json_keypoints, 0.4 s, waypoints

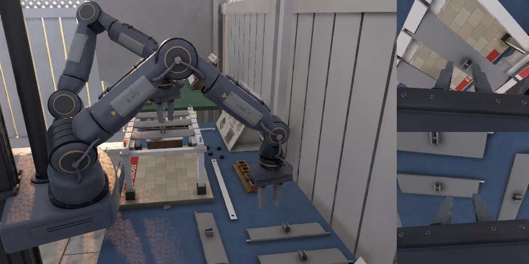R 555 -351 913, 0 0 -100, -99 12 0, 34. L 395 94 1062, -1 1 -100, -96 -29 0, 34. Base. Camera 73 -986 1428, 36 86 -35, 92 -39 -2
{"right": {"points": [554.4, -351.8, 1033.3, 581.4, -354.6, 913.4, 528.0, -348.0, 913.3]}, "left": {"points": [396.2, 92.3, 1181.6, 369.5, 85.9, 1061.7, 420.9, 101.3, 1061.5]}, "base": [0.0, 0.0, 0.000]}

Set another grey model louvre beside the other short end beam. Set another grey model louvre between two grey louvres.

{"right": {"points": [591.6, -455.8, 983.1, 617.0, -462.6, 862.9, 565.5, -447.3, 863.2]}, "left": {"points": [394.1, -56.2, 1143.7, 372.1, -72.7, 1023.9, 413.7, -38.7, 1023.6]}, "base": [0.0, -0.2, 0.000]}
